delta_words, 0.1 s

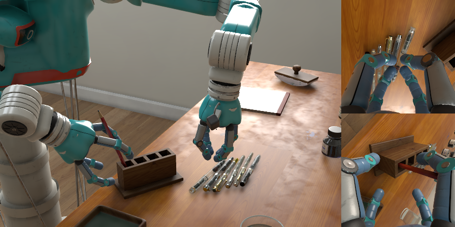R -126 478 777, 65 68 34, 75 -52 -41, 72, tips 0 -43 123, 43 0 123, 0 43 123, -43 0 123. L 75 480 796, -12 99 -4, -86 -13 -49, 13, tips 0 14 122, 12 0 121, 0 -13 121, -12 0 121. Camera 555, -1 44 90, 100 2 0

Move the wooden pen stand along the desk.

R right 0 open 1t500500500i500500500m500500500r500500500 L right 11 down 17 near 2 tipaway 2 cw 10 tipright 6 close 13t500489495i485500492m500515492r515500492
